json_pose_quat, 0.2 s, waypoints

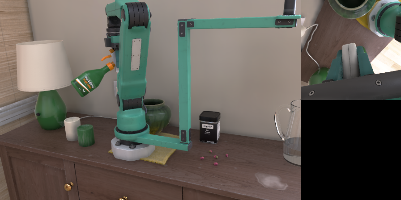R 130 123 1123, -2 -1 -100, -68 -73 2, 24. Camera -885 -524 1332, 86 42 -30, 43 -90 -5
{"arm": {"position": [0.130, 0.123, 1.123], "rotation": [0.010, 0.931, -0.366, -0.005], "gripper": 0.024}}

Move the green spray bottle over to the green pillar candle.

{"arm": {"position": [0.085, 0.136, 1.101], "rotation": [0.044, 0.959, -0.279, -0.013], "gripper": 0.000}}
